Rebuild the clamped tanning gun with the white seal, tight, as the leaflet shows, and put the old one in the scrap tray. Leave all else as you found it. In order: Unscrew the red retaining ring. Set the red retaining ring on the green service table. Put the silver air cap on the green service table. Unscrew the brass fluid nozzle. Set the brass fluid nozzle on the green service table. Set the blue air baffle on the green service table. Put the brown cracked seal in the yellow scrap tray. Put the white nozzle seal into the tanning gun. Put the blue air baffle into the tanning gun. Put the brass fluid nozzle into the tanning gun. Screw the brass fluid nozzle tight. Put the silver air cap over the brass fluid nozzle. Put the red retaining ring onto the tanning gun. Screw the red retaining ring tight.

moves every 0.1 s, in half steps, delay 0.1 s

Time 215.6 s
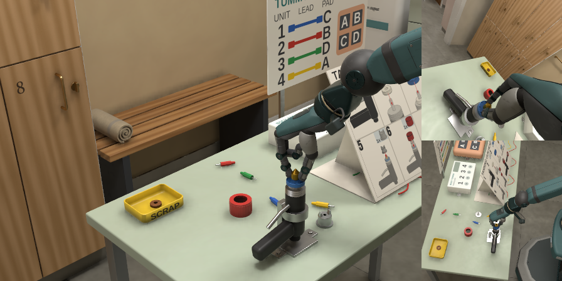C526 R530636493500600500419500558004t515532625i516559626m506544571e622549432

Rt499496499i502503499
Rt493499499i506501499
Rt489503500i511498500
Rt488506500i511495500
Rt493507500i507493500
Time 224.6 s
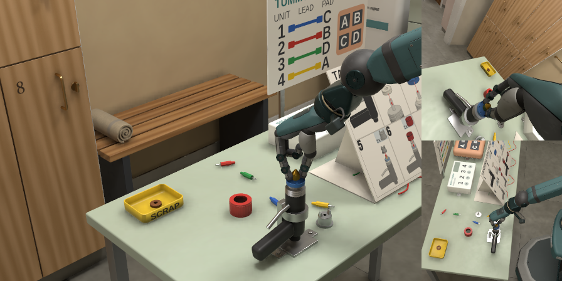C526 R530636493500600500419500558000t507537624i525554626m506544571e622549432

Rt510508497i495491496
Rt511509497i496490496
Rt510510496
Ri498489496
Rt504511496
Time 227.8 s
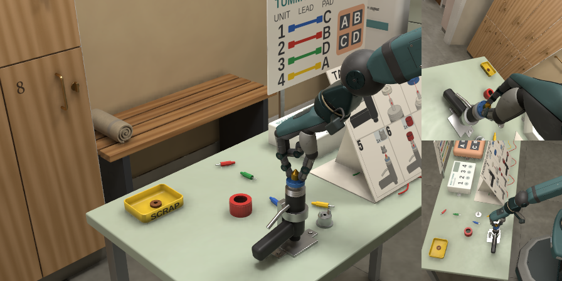C526 R530636493500600500419500558003t515533625i516558626m507544567e622549432

hold
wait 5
Rt501508498i501492498m500500501
Rt500498500i500502500m500500502
Rt499495500i500505500m500500503
Rt496496500i504503500m500500503
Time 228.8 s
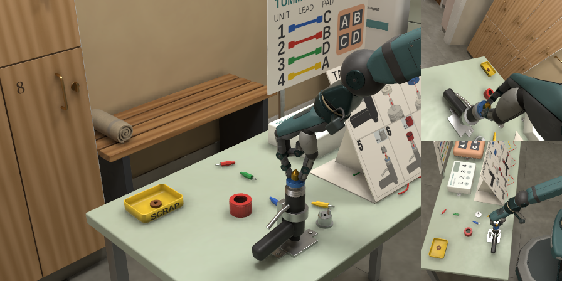C526 R530636493500600500419500558005t515532625i516560626m507544565e622549432

Rt491500500i508500500
Rt489504500i511496500m500500502
Rt490506500i509495500
Rt497507500i503493499m500500502
Rt505510499i497490498
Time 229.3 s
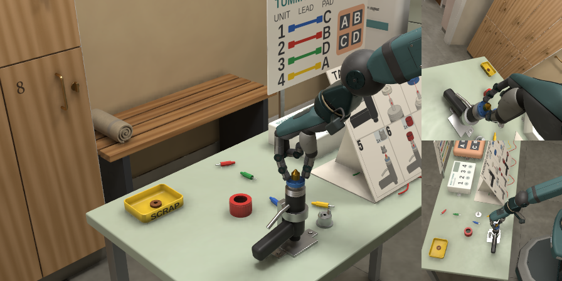C526 R530636493500600500419500558003t503533625i528558626m507544568e622549432

Rt510512498i494488496
Rt511507499i495491497m500500501
Ri496492497
Ri496492497
Rt510507498i496492497
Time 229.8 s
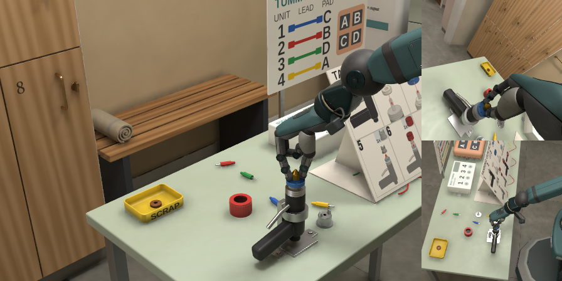C526 R530636493500600500419500558000t507537625i525554626m507544569e622549432

Rt510508497i495491496
Rt510509497
Rt510510497i496490496
Ri497489496
Rt509512496m500500501
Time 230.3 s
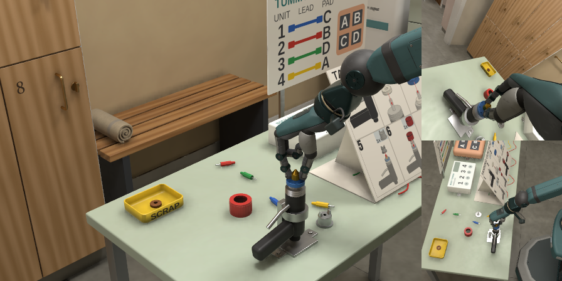C526 R530636493500600500419500558002t511534625i519557626m507544570e622549432

Rt504500500i498501500
Rt503497500i499503500
Rt502496499i500505499
Rt499496499i502503499
Rt493499500i507501500
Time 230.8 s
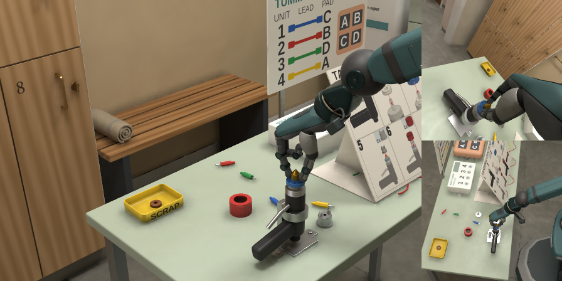C526 R530636493500600500419500558007t516530625i516561626m507544571e622549432

Rt488503500i510497500
Rt488506500i511494500
Rt493507500i506493500
Rt502509500i500492499
Rt508511499i495489497
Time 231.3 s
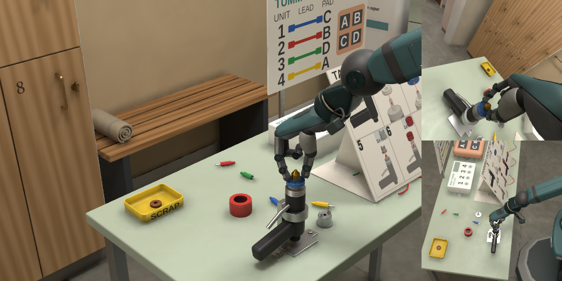C526 R530636493500600500419500558001t503535625i528556626m507544571e622549432

Rt510511498i494488496
Rt509506499i495492498
Rt509506498
Rt510507498i496492496
Ri496492496
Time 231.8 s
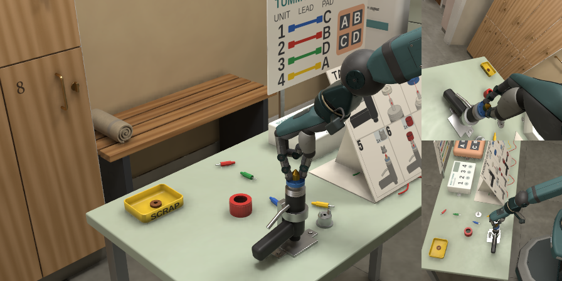C526 R530636493500600500419500558000t507537625i524555627m507544571e622549432

Rt510509497i495491495
Rt511510497
Ri496490496
Rt509512496
hold
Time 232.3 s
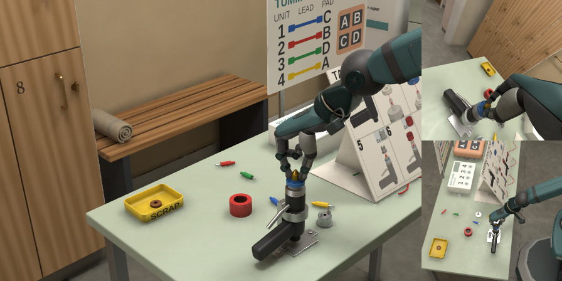C526 R530636493500600500419500558002t513534625i517558626m507544571e622549432

Rt503498499i500502500
Rt502495500i500504500
Rt500495500i500504500
Rt495498500i504502500
Rt490501500i509499500
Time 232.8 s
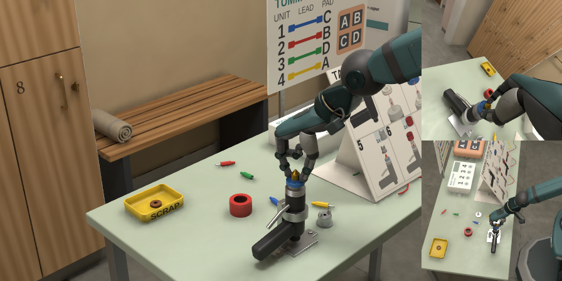C526 R530636493500600500419500558009t516529625i516562626m507544571e622549432

Rt488505500i512495500
Rt491507500i509494500
Rt498508500i502492499
Rt505511499i496490498
Rt509512498i494488496
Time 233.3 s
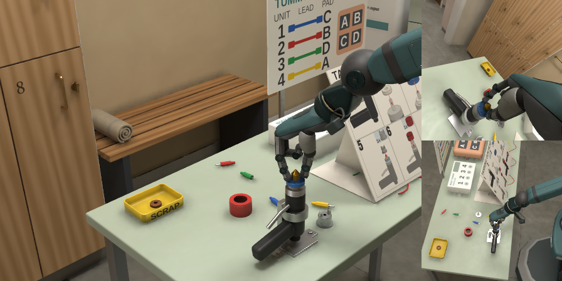C526 R530636493500600500419500558000t504536625i527555626m507544571e622549432

Rt510507499i495492497
hold
Ri496492497
Rt510507498i496492497
Rt510508497i495491496
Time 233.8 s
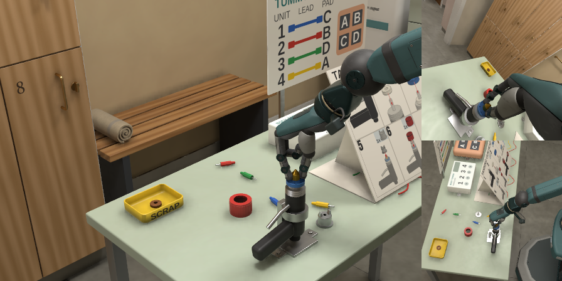C526 R530636493500600500419500558000t507537625i524555626m507544571e622549432

Rt511509497
Rt510510496i496490495
Rt510511496i498489496
hold
Rt504499500i499501500
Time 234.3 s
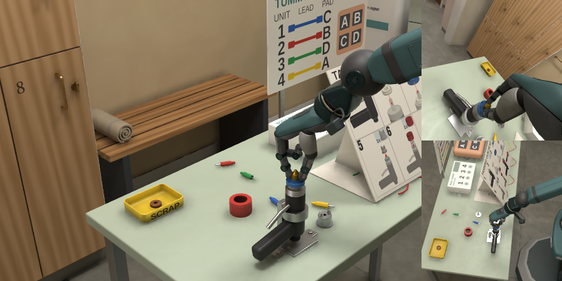C526 R530637493500600500419500558002t513534625i517558626m507544571e622549432

Rt502496500i498504500
Rt501495500i499504500
Rt497497500i502503500
Rt492500500i508500500
Rt488504500i511497500
